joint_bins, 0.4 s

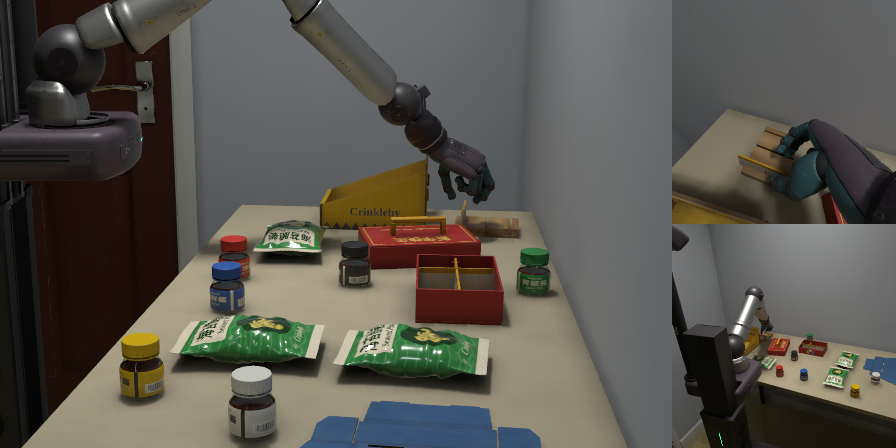R joints -2 63 11 72 18 2 6, 749 163 77, 9 43 -90, 98 -21 0, 30, tips 15 24 124, 24 69 125, 6 70 125, -10 40 66, -21 39 60. Torso joints 725. Base. Camera 473 -1602 458, 2 97 -24, 100 -2 0

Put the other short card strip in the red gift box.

129 136 131 125 127 123 126 56 128 132 128 128 125 128 128 124 128 128 128 128 128 128 128 128 128 128 128
